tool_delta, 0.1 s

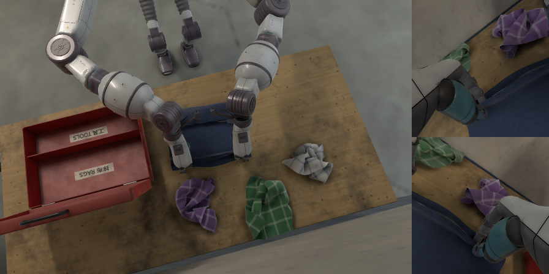R -124 1198 272, -1 100 4, 18 4 -98, 0, tips 22 46 154, 29 67 155, 6 67 155. L 86 1199 310, 0 100 3, -18 -3 98, 1, tips 22 -48 154, 30 -71 155, 6 -67 155. Base. Camera 2020, -3 96 29, 100 4 0

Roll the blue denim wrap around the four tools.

R500498505501500500499t500507499i500494499m500494499 L499503505499500500499t500494499i500507499m500506499 B500500500
